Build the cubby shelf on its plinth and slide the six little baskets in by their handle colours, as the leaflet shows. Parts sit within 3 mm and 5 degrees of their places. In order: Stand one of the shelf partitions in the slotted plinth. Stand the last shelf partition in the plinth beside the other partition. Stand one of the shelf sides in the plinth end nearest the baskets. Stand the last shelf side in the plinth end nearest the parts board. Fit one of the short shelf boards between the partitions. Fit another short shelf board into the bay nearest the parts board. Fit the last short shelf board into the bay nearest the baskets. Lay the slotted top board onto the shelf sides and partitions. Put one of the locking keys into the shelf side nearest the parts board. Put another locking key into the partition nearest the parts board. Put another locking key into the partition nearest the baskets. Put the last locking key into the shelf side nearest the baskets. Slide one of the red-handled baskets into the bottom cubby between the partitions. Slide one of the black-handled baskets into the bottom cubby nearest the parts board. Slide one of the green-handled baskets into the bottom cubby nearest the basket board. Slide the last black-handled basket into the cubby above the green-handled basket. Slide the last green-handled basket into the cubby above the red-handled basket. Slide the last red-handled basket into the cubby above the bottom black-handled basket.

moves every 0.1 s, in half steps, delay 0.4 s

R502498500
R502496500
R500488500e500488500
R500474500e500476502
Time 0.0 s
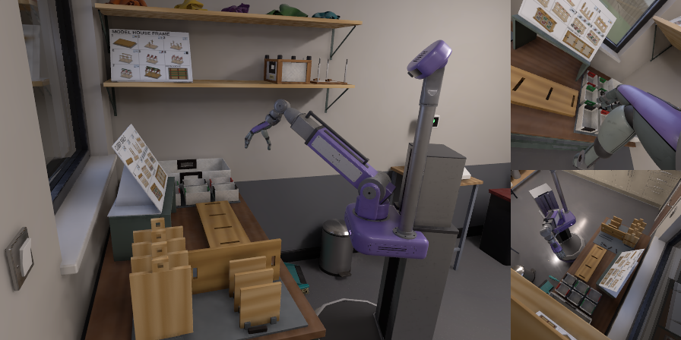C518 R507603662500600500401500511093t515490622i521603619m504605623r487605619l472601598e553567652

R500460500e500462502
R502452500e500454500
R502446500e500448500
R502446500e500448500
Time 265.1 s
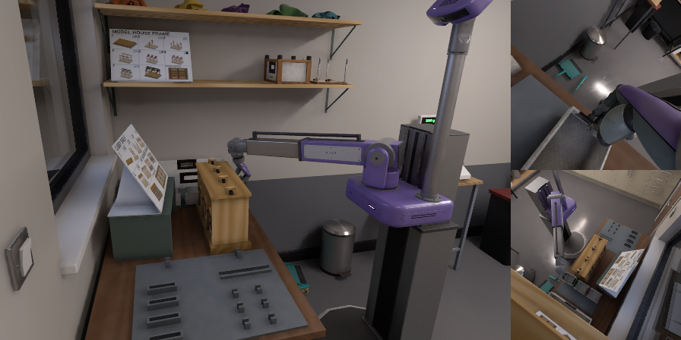C518 R483664694462592488587539529000t515539622i523555621m505555622r492530572l484531562e498605674

R551442428t502516493r500500496
R536444416498496500500
R529446412498496500500
R525448411500496498500r500500497
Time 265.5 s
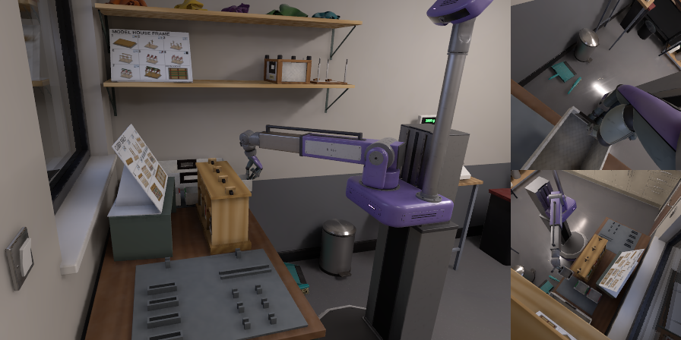C518 R500653690462592489588540528000t515539622i523555621m505555622r492528568l483531558e514595670

R522450413501496496500
R512460431499496496500
R500472451499498496500
R494486474
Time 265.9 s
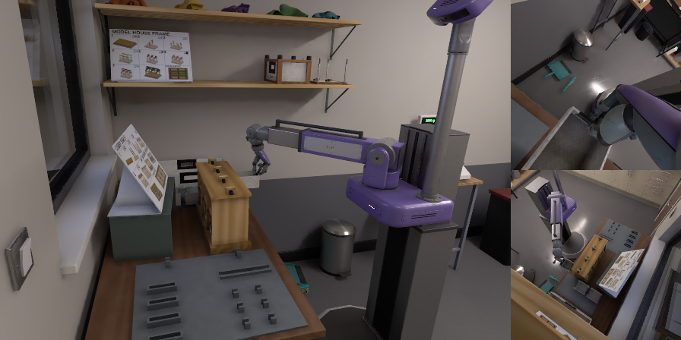C518 R507641673462592488587540530000t515539622i523555621m505555622r492528566l483531557e523586655

hold
hold
hold
hold
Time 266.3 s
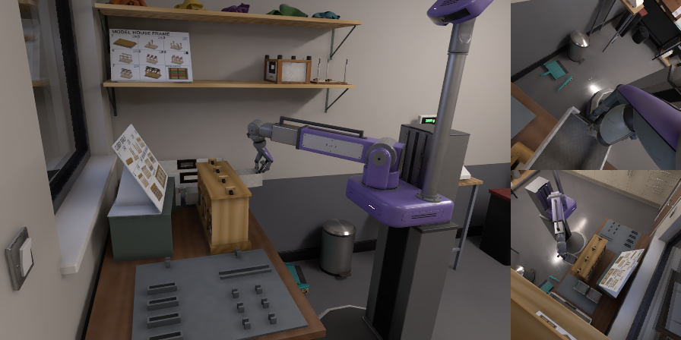C518 R509634660465593488588537532000t514539622i523554621m505555622r492528565l483531557e526579642

hold
R489500495501506502500t501516493
R473500491503510505500
R454500486503508505500
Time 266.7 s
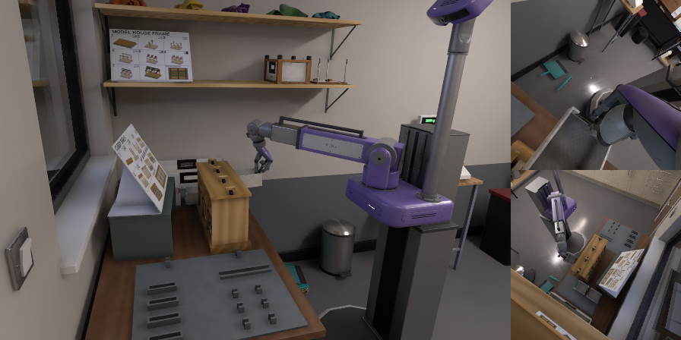C518 R509634660465593488588537531000t514539622i523554621m505555622r492528565l483531557e525579641

R440502485
R431502480
R429502480
R431500480
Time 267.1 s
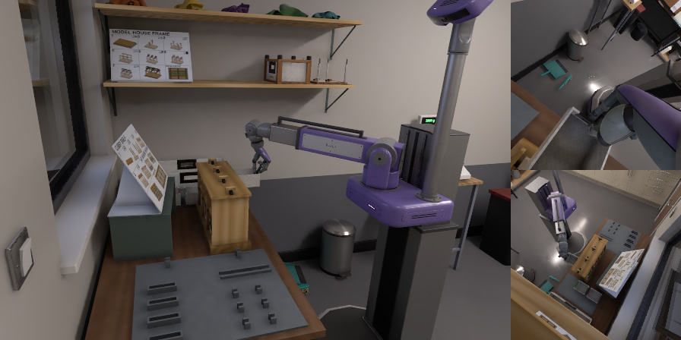C518 R505634659463593490588538528000t514540622i523554621m505555622r492528565l483531557e523579640

R437502482
R454506486
R475508492
R490506498
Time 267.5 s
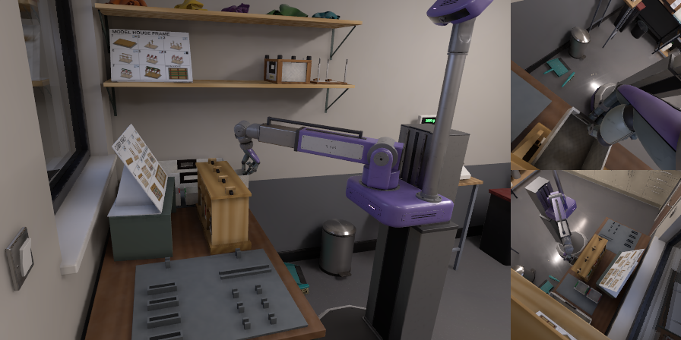C518 R491635655463593491588538528000t514539622i523554621m505555622r492528565l483531557e511579638

hold
hold
hold
Rt500508497i499496499m500497499r500500499l501500500
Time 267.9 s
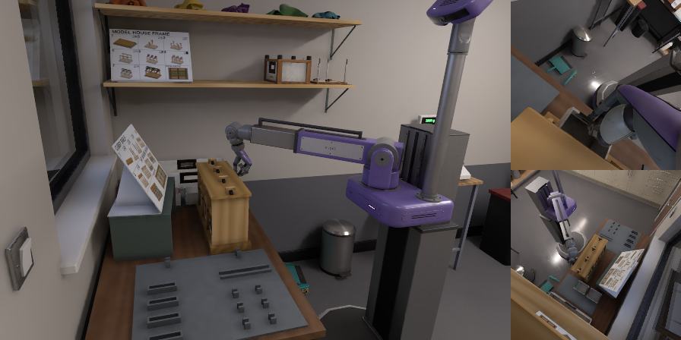C518 R483637652463592491588538528000t514539622i523554621m505555622r492528565l483531557e501581636

Rt500501500i500499500m500501500r500499500l501500500
Rt500499500i500501500r499500500l500500501
Rr500500499l500500501
Rt500500499i500501500m500501500r500500499
Rt500499499i500501500
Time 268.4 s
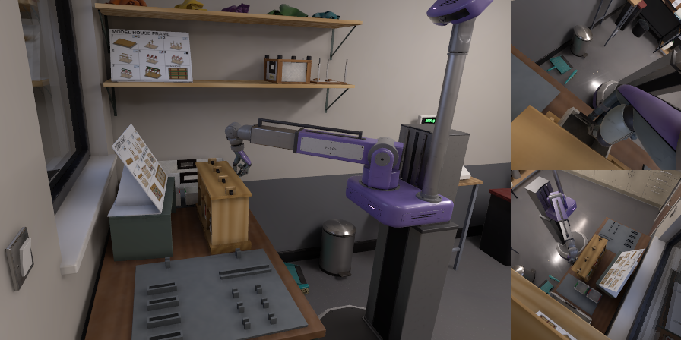C518 R483637652463592491588538528001t514539622i523555621m505555622r492528565l483531556e501581636

Rt500496500i500505501m500505500
Rt500496500i500504501m500504500
Ri500504501r500501502l500500502
Rt501499500r500501506l499500505
Rl499501510
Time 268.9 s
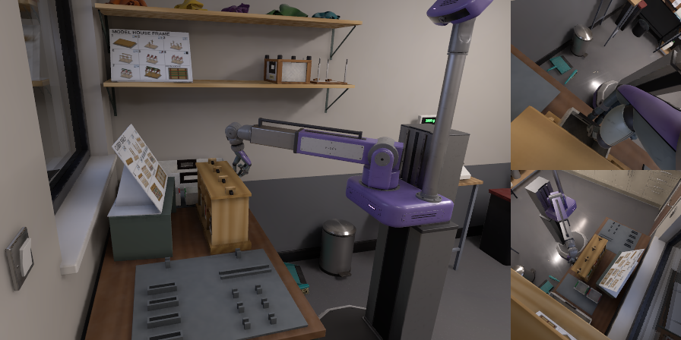C518 R483637652463592491588538528005t514537622i523556622m506557622r492528565l483531557e501581636

Ri500501500r500500505l500500506
Rm501501501r500501505l500501505
hold
Rr499501503l500501502
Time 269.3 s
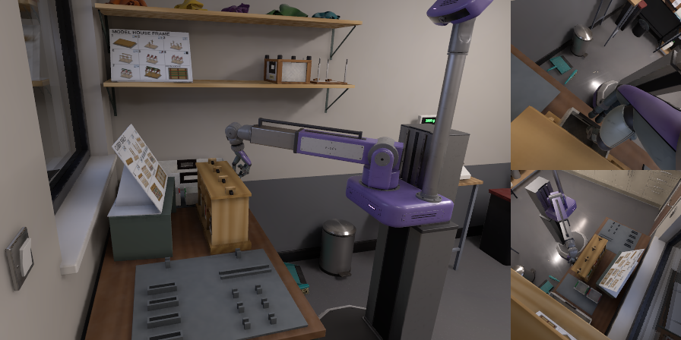C518 R483637652463592491588538528013t514533622i523561623m506561622r492529569l483531560e501581636

Rr499502503l500501505
hold
Rl500500502
R502496499496498509500l500500501
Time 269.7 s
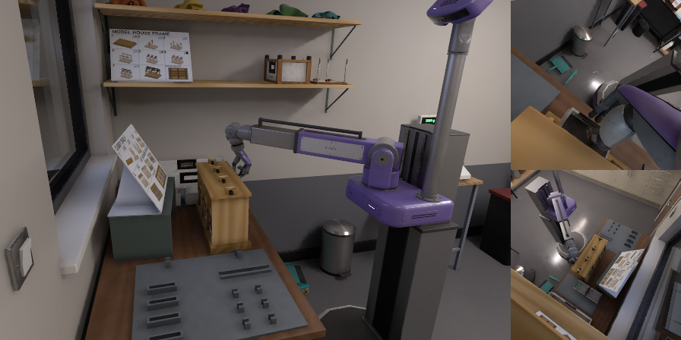C518 R483637652463592491588538528014t515533622i523562623m506562623r492530575l482532566e501581636

R502492499491496518500l500500501
R504492501489494526500
R502492500488494532500
R502494500487496536500
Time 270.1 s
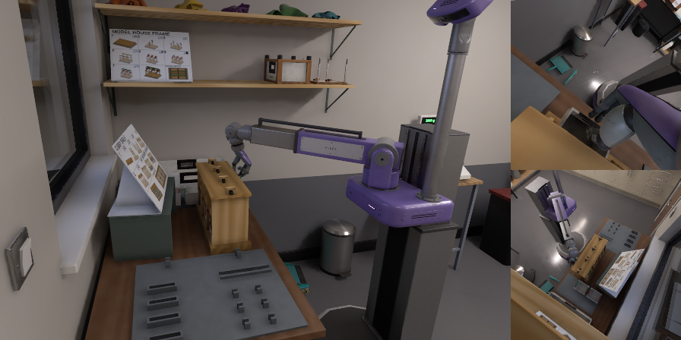C518 R483637652462592491588539528014t515533622i523562623m506562623r491532578l482532570e501581636

R502496500486498538500
R500500500486500538500
R500500500488500538500
R500500500489500536500
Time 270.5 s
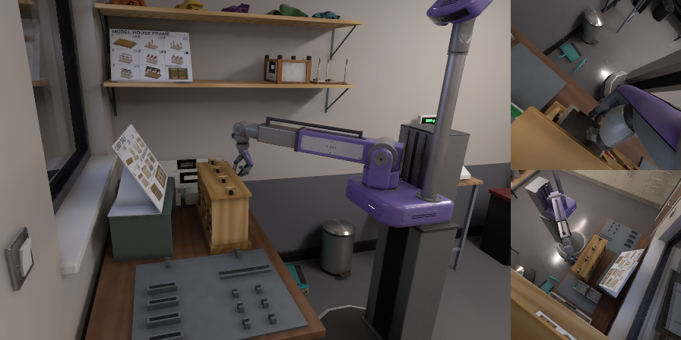C518 R482635652446582482578557527014t515533622i523562623m506562623r491532578l482532570e510580639

R500502500489500536500
R500502500489500536500
R500502498488500538500
R498504500486500538500
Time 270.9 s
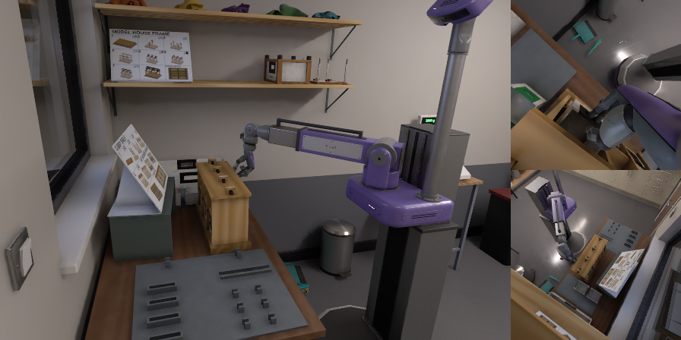C518 R481635652427563475559578521014t515533622i523562623m507562623r491532578l482532570e523582642

R498504500487500536500
R496504499489500536500
R495504497489500536500
R492506498489500536500
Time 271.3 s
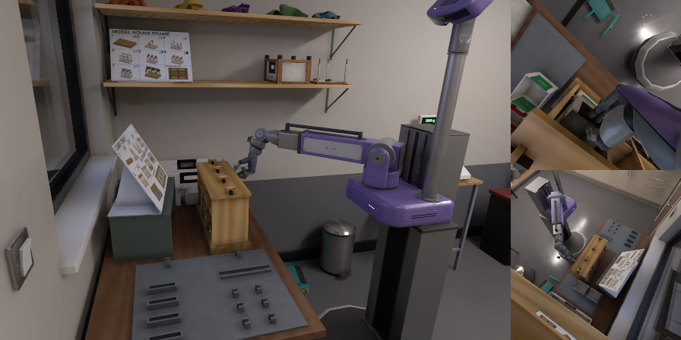C518 R480635651413540470537592513014t515533622i523562623m507562623r491532578l482532570e534588645

R490506498489500536500
R490504498491500529500
R490504498493500521500
R490502498497500514500
